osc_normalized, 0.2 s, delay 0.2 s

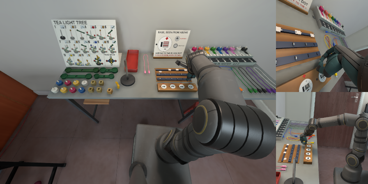R 431 -120 37, -7 2 -100, 63 -78 -6, 0, tips 15 33 90, 16 44 91, 6 37 53. Base. Camera 10 165 478, 56 5 -83, 9 -100 0

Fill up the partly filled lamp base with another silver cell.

[-0.071, -0.051, -0.006, 0.047, 0.044, 0.377, 1.00, 0.000, 0.000, 0.000, 0.000, 0.000, 0.000, 0.000, 0.000, 0.000, 0.000, 0.000, 0.000]
